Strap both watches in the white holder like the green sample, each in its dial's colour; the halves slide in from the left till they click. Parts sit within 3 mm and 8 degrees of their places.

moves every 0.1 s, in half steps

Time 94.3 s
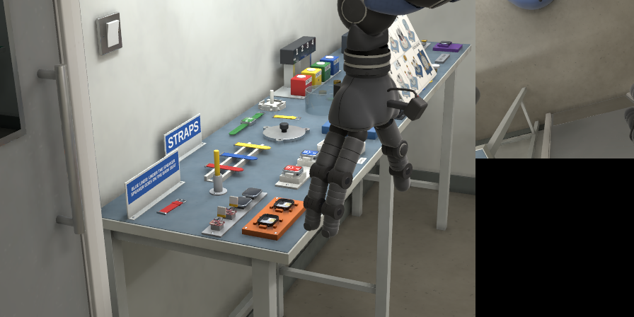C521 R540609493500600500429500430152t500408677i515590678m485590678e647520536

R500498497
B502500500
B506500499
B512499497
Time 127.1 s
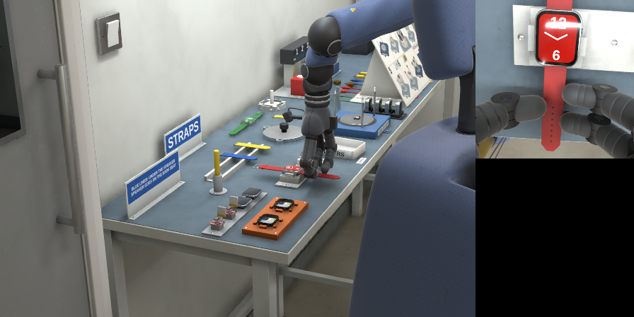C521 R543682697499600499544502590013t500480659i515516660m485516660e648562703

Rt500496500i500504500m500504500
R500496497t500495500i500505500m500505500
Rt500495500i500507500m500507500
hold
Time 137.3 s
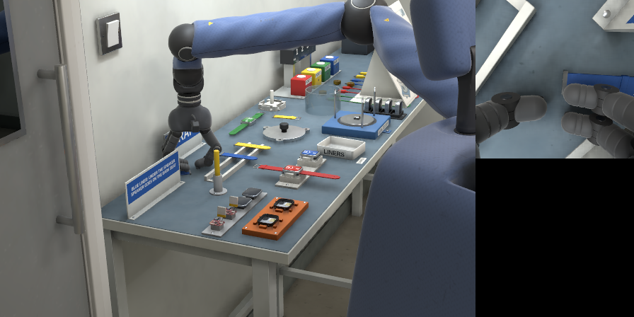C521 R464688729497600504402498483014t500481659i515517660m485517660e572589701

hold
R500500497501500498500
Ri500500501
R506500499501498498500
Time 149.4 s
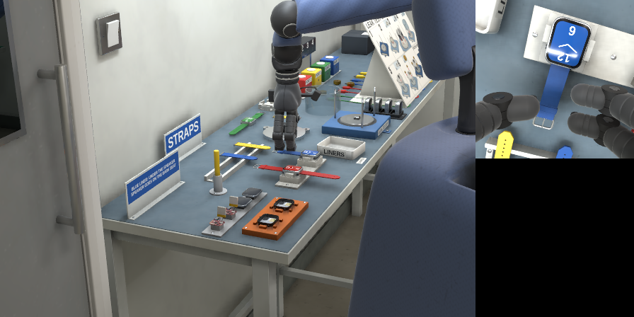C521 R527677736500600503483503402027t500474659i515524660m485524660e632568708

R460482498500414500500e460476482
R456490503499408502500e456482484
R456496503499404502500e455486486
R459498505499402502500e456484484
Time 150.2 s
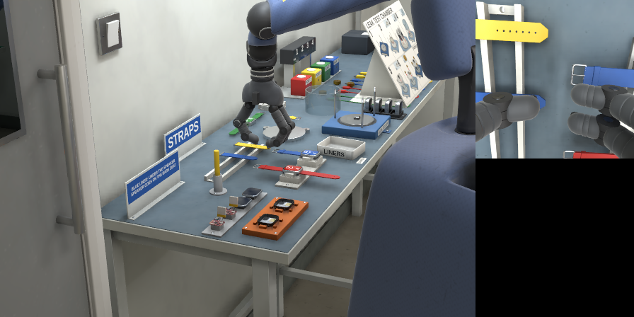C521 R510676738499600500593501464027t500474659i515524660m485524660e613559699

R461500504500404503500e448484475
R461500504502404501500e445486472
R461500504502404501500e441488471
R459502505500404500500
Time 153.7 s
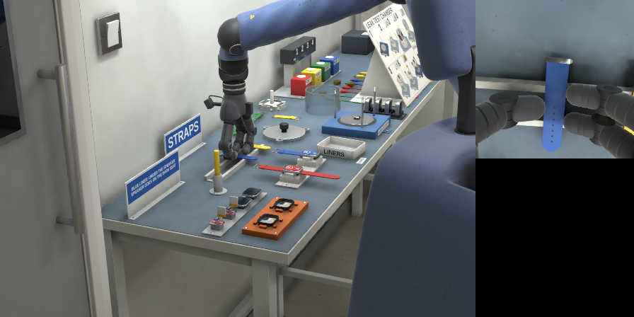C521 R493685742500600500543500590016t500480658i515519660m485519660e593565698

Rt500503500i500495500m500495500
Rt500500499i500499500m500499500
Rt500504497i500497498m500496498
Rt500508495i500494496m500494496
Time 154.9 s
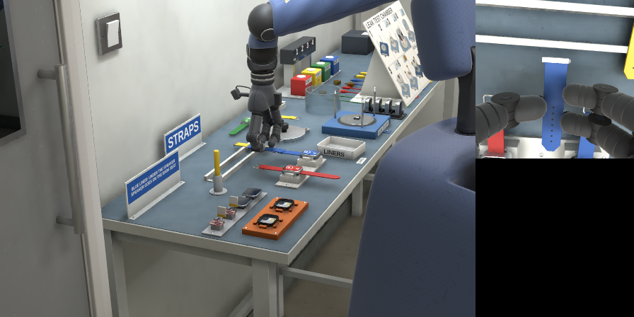C521 R514676730499600501543500590013t500481659i515517660m485516660e615559700

R620488441
R621492445
R620496449498500496500e611492498
R611504457e600510505
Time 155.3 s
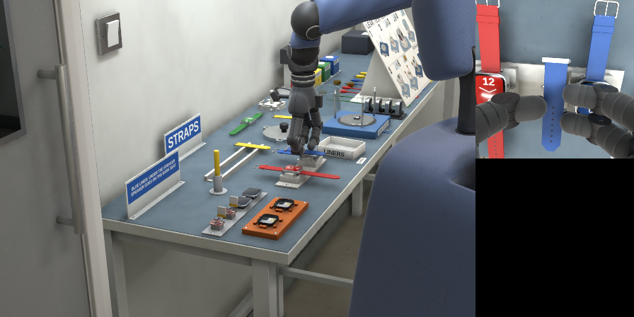C521 R539676719499600501543499590013t500481659i515517660m485516660e641557700

R592514467e591538521
R569524479e569544523
R540530489
R516526493
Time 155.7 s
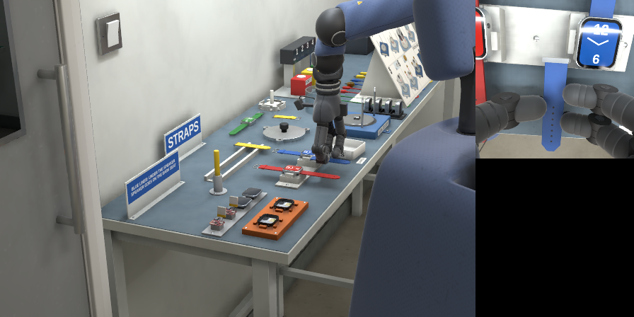C521 R552681716500600500543500590013t500481659i515517660m485516660e656563703

hold
hold
hold
hold
R500498497
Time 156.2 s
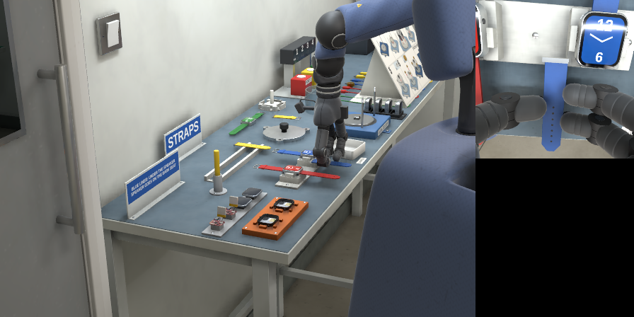C521 R552682716501600500543500590013t500481659i515517660m485516660e656564703

hold
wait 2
R500496497499502502500
R500496500497504503500
R500496503496504505500
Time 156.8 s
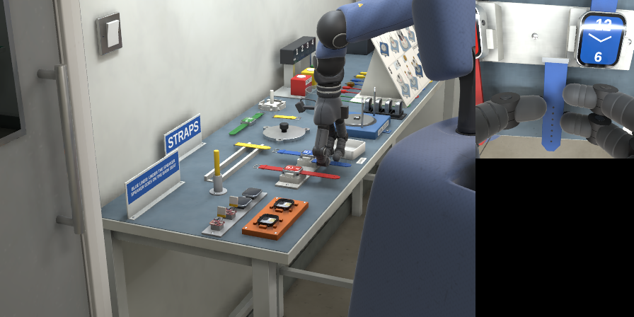C521 R552682716499600499544502590013t500481659i515517660m485516660e657564704

R502498504
R502498504
R503498505
R503496505
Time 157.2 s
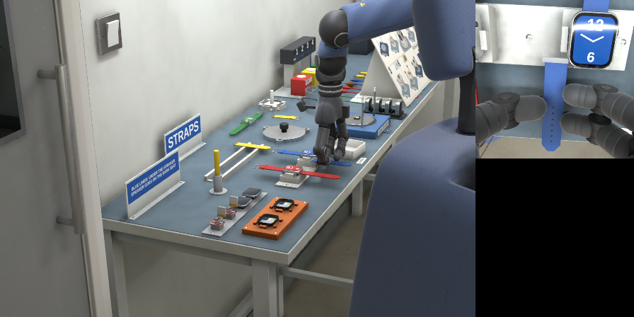C521 R552682717498600498545503589013t500481659i515517660m485516660e659566704

R505496507
R505496507
R505498507
R504498508
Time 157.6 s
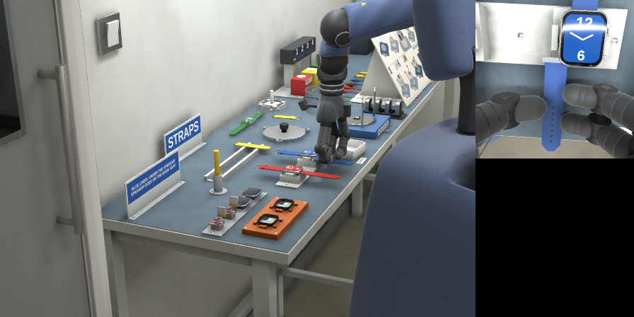C521 R554682719498600498545503589013t500481659i515517660m485516660e660566704

R505498509
R505496509
R505496507
R505496507
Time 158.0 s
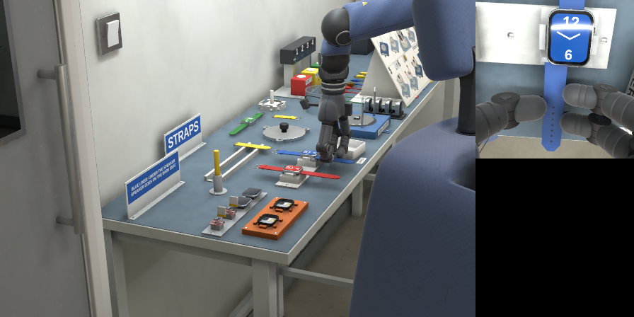C521 R555682721498600498545503589013t500481659i515517660m485516660e661566704

R504498508
R504498508
R504498508
R503496505
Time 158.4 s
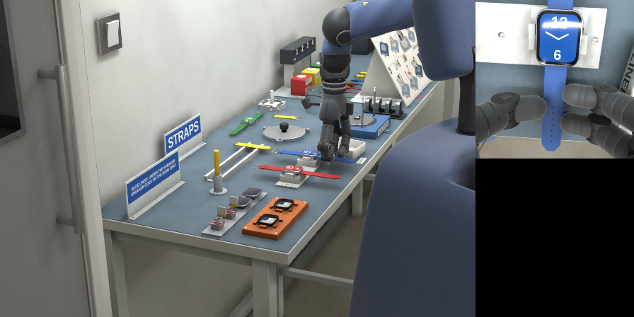C521 R556682724498600498545503589013t500480659i515516660m485516660e661567704

hold
R498496496
hold
hold
hold
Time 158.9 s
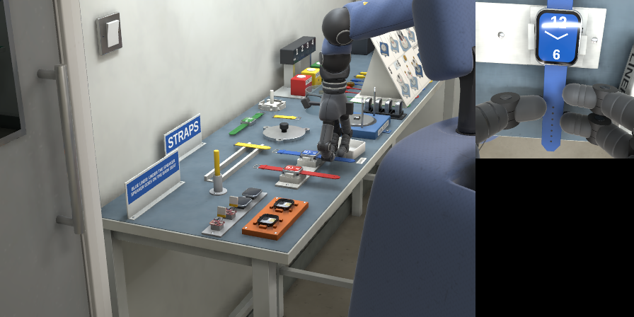C521 R556682724498600498545503589013t500480659i515516660m485516660e661567704

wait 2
Rt500507496i500495498m500495498
Rt500501500i500499500m500499500
Rt500499500i500501500m500501500
Rt500497500i500503500m500503500
Rt500496500i500505500m500505500
Rt500494500i500507500m500507500
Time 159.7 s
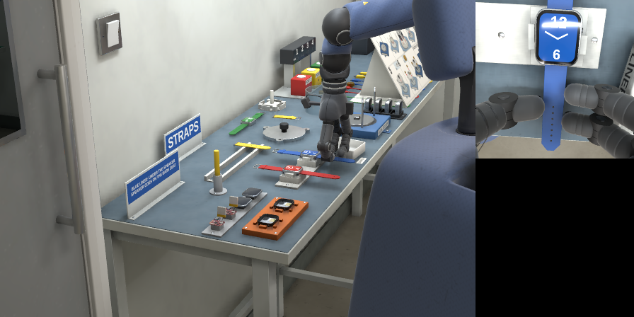C521 R556682724498600498545503589017t500479659i515518660m485518660e661567704

hold
hold
hold
hold
R500488497
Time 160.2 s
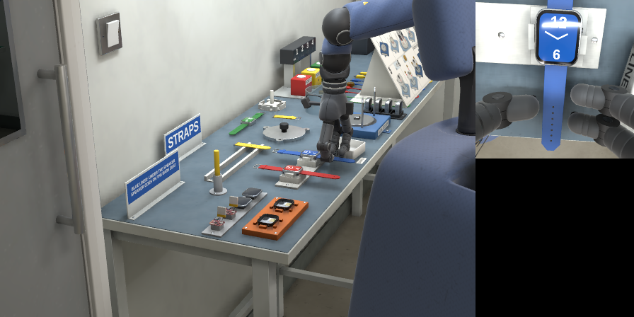C521 R556682724498600498545503589028t500474659i515524660m485524660e661567704

R500466497501500498500
R493438496t500501500
R483412496501500498500
R468396497e472450469
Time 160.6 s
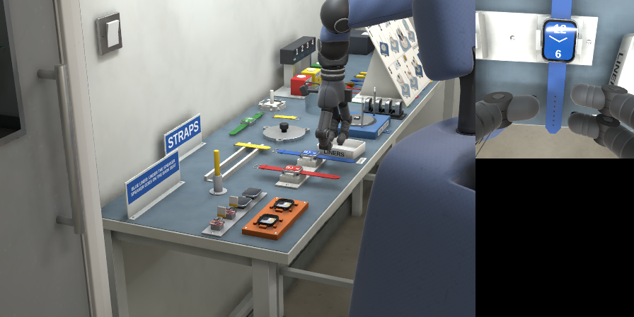C521 R554671723499600498545502589027t500474659i515524660m485524660e660562701

R449390499503500497500
R433396499
R426410501e423444465
R434428505501500498500e426440454
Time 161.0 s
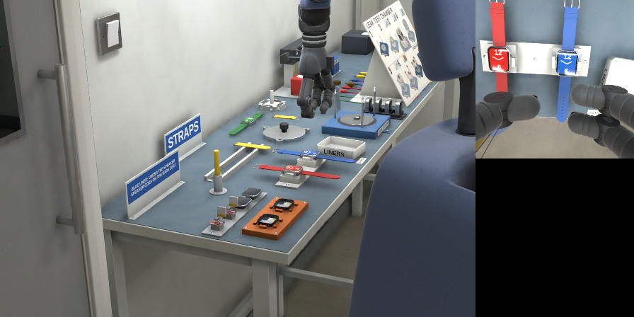C521 R544652724500600499545501589027t500475659i515524660m485524660e648550694

R449442499e441452461
R465460495e464478481
R485480496e485494496
hold
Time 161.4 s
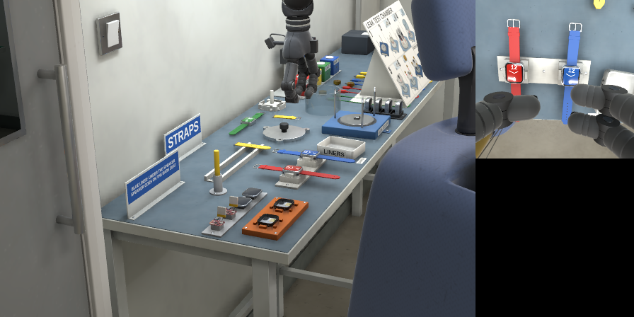C521 R534642724501600500545500589027t500475659i515524660m485524660e639542688

hold
hold
hold
hold
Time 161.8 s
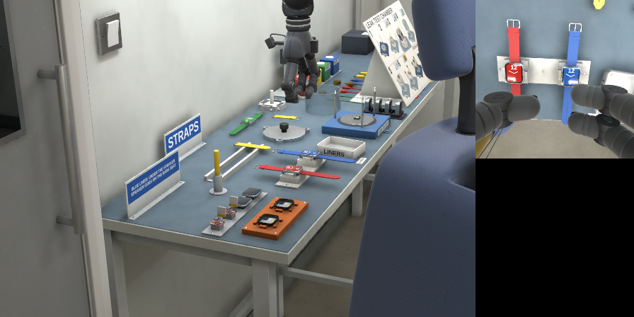C521 R534642724500600500545500589027t500475659i515524660m485524660e639542688

hold
hold
hold
hold
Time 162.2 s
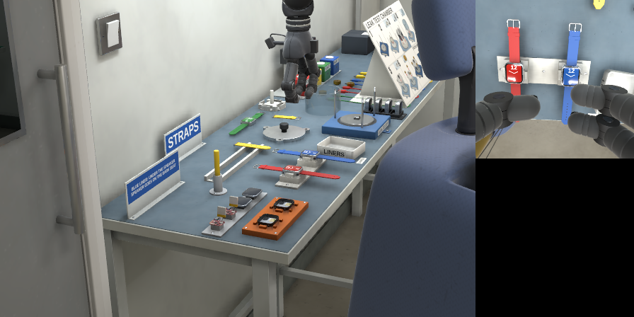C521 R534642724500600500545500589027t500475659i515524660m485524660e639542688

hold
hold
hold
hold
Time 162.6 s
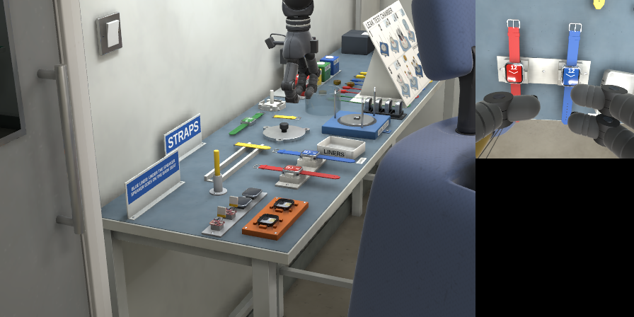C521 R534642724500600500545500589027t500475659i515524660m485524660e639542688

done
